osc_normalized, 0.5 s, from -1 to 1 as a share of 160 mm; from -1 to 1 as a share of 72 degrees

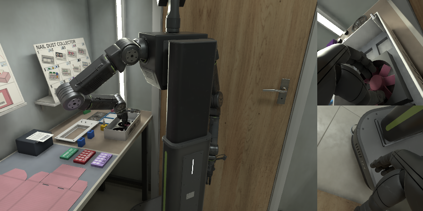R 0 -291 474, 29 -49 -82, -41 71 -57, 81, tips 13 -10 103, 18 89 104, 3 90 105, -11 90 102, -24 88 86. L 316 147 790, 3 1 -100, -85 53 -2, 32, tips 13 -16 104, 20 -61 105, 5 -59 105, -9 -36 47, -19 -35 43. Base. Camera -882 588 1400, 81 -46 -36, -48 -88 2

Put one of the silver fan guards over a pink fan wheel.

[0.000, 0.000, 0.000, 0.000, 0.000, 0.000, -1.00, 0.000, 0.000, 0.000, 0.000, 0.000, 0.000, 0.000, 0.000, 0.000, 0.000, 0.000, 0.000, 0.000, 0.000, 0.000, -0.005, -0.001, 0.395, 0.000, 0.000, 0.000, 0.30, 0.000, -0.018, 0.004, 0.000, 0.015, -0.005, 0.000, 0.006, 0.000, 0.001, 0.010, 0.040, -0.001, 0.014, 0.026, 0.000, 0.000, 0.000]
